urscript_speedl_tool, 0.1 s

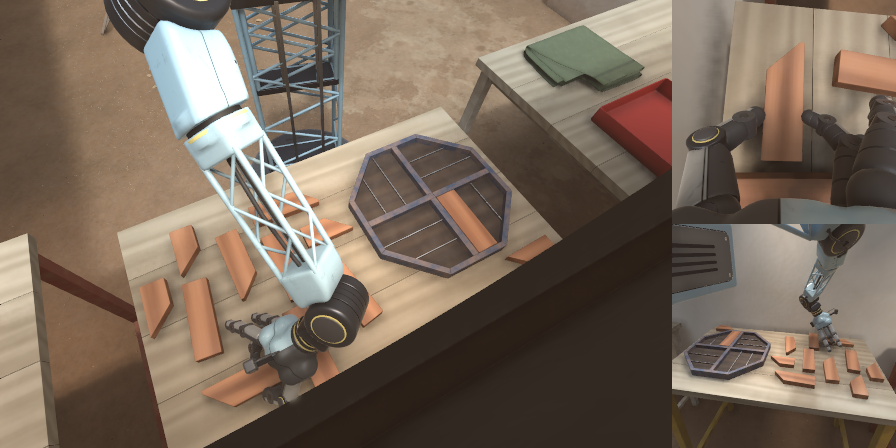R -138 749 73, -52 82 -24, -46 -3 89, 49, tips 0 -38 175, 30 114 166, 0 34 178, -30 114 166. Base. Camera 1586, 1 88 48, 100 -1 0

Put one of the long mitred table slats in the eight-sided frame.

speedl(in_tool([0.067, 0.005, -0.098, 0.00, 0.00, 0.00]), a=5)
rq_move(198)
set_thumb([0.000, 0.000, 0.000])
set_index([0.000, -0.024, 0.013])
set_middle([0.000, 0.000, 0.000])
set_ring([0.000, -0.025, 0.013])
set_base([0.000, 0.000, 0.00])
